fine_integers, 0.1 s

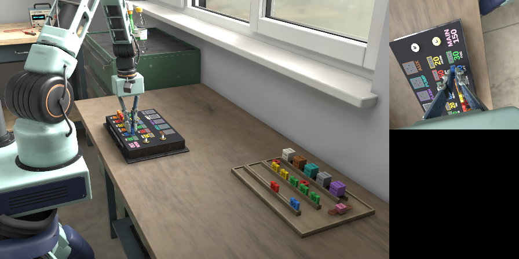R 329 365 73, 1 -1 -100, -100 1 -1, 8. Base. Camera -14 -897 645, 38 83 -41, 91 -42 0
32904,36523,7284,22148,-22276,198,751,0,0,0

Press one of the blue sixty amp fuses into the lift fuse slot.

32903,36522,7384,22142,-22279,197,2072,-4,-12,-1
